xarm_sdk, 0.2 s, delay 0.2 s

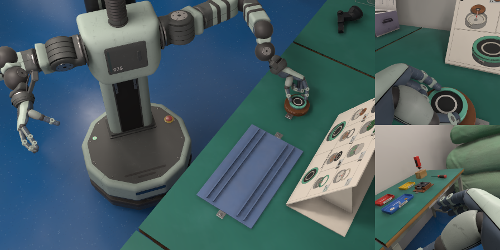R 436 -302 1000, 63 63 -45, 72 -69 5, 81, tips 13 -10 103, 18 89 104, 3 90 105, -11 90 102. L 407 539 821, 74 -13 -67, -16 -99 1, 26, tips 14 -14 104, 13 -69 106, 6 -37 54, -8 -35 49. Base. Camera 1316 -151 2089, -58 18 -80, 31 95 -1
right.set_servo_cartesian([436.2, -302.3, 999.6, 173.9, -63.2, 51.6])
right.set_gripper_position(850)
right.move_thumb(12.5, -10.3, 103.3)
right.move_index(17.8, 89.0, 104.3)
right.move_middle(3.3, 89.6, 105.3)
right.move_ring(-10.6, 89.9, 102.2)
left.set_servo_cartesian([407.3, 538.7, 821.0, 178.8, -48.3, -8.3])
left.set_gripper_position(277)
left.move_thumb(13.7, -14.2, 104.4)
left.move_index(13.3, -69.0, 105.7)
left.move_middle(5.7, -37.0, 54.3)
left.move_ring(-8.3, -34.8, 48.8)
base.move(0.0, 0.0, 0.0)

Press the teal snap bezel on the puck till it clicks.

right.set_servo_cartesian([436.4, -302.0, 999.6, 173.8, -63.2, 51.7])
left.set_servo_cartesian([407.6, 538.8, 823.9, 178.2, -48.1, -7.9])
left.set_gripper_position(122)
left.move_thumb(12.4, -21.1, 103.6)
left.move_index(12.8, -61.9, 105.3)
left.move_middle(5.7, -37.0, 54.2)
left.move_ring(-8.3, -34.8, 48.7)
base.move(-0.1, 0.1, 0.0)
